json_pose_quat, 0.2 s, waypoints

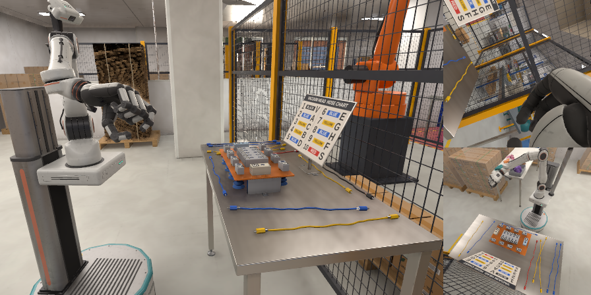R 520 -474 1198, 48 -46 -75, 88 23 42, 13, tips 24 42 153, 25 90 156, 9 62 103, -14 57 92, -30 56 83. Base. Camera 799 -1176 1368, -6 96 -28, 100 6 -1
{"arm": {"position": [0.520, -0.474, 1.198], "rotation": [0.355, 0.620, 0.699, -0.016], "gripper": 0.013, "thumb": [0.024, 0.042, 0.153], "index": [0.025, 0.090, 0.156], "middle": [0.009, 0.062, 0.103], "ring": [-0.014, 0.057, 0.092], "little": [-0.030, 0.056, 0.083]}, "base": [0.000, 0.000, 0.000]}

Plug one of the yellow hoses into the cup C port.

{"arm": {"position": [0.508, -0.421, 1.149], "rotation": [0.253, 0.599, 0.759, 0.038], "gripper": 0.016, "thumb": [0.024, 0.040, 0.155], "index": [0.024, 0.093, 0.157], "middle": [0.009, 0.061, 0.105], "ring": [-0.014, 0.057, 0.094], "little": [-0.030, 0.056, 0.085]}}
